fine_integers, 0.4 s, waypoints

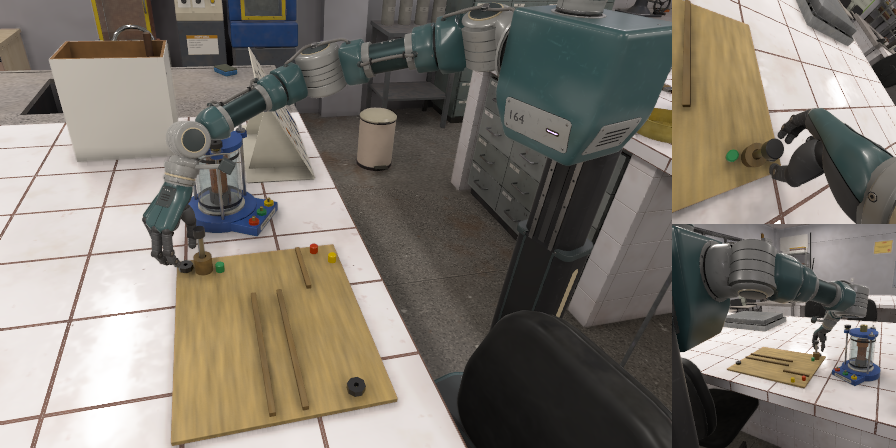R 654 -297 60, -12 -2 -99, 82 56 -11, 41, tips 15 19 125, 24 75 125, 7 74 125, -10 40 66, -22 39 60. Base. Camera 785 511 644, -43 -72 -55, -87 49 4
65443,-29674,5991,-14207,-26972,1154,4070,1488,1899,12472,2392,7503,12550,656,7434,12530,-969,3999,6593,-2171,3871,5989,0,0,0

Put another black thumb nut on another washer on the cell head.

65482,-29653,2815,-14244,-27000,1229,4071,1519,1844,12451,2389,7510,12548,659,7439,12526,-971,4063,6582,-2155,3867,5995,-2,0,1
